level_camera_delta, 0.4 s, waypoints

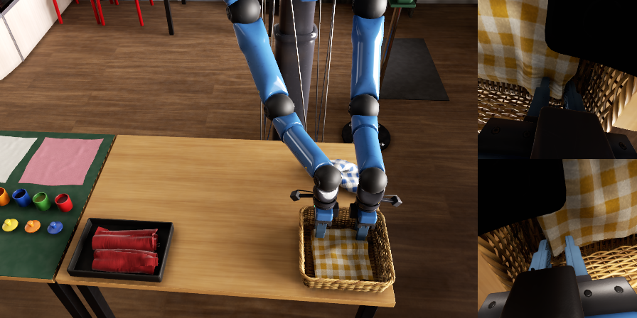R 221 1117 762, -1 99 -11, -10 -11 -99, 25. L 346 1118 750, -1 99 -11, 10 11 99, 25. Base. Camera 1156, -2 72 70, 100 3 0

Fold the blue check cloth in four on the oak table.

R501474513509500499500 L502473511509500499500 B500500500
